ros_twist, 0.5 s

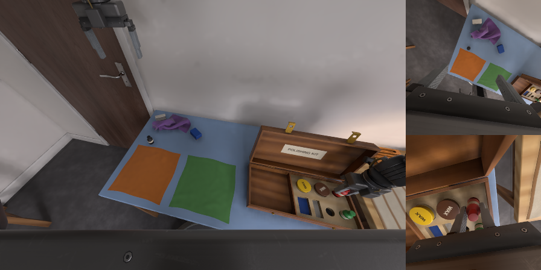R 290 -584 59, 0 0 -100, -23 -97 0, 29. L 601 265 469, 0 0 -100, 0 -100 0, 110. Base. Head 0 52. Camera 126 0 648, 62 0 -78, 0 -100 0

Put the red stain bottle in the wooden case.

right_twist: {linear: {x: 0.000, y: -0.001, z: -0.019}, angular: {x: 0.00, y: 0.00, z: 0.00}}
right_gripper: {position: 0.024}
left_twist: {linear: {x: 0.000, y: 0.000, z: 0.000}, angular: {x: 0.00, y: 0.00, z: 0.00}}
left_gripper: {position: 0.110}
cmd_vel: {linear: {x: 0.000, y: 0.000}, angular: {z: 0.000}}
head: {pan: 0.00, tilt: 0.00}
